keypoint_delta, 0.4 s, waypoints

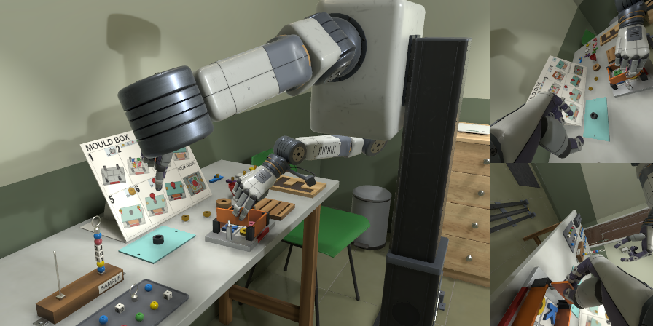R -6 484 1088, -49 86 12, -47 -14 -87, 1, tips 15 38 125, 24 53 126, 7 56 126, -10 42 58, -22 41 52. L -197 342 964, -17 98 10, 3 11 -99, 27, tips 16 -18 124, 15 -76 126, 6 -43 74, -9 -40 66, -21 -39 60. Base. Camera 574, 0 30 95, 100 -1 0

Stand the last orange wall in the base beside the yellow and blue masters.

R500504500497499496501501504t501509497i499496499m499495497r500500500l500500500 L500500500t500499500i500500500m500500500r500500500l500500500 B500500500
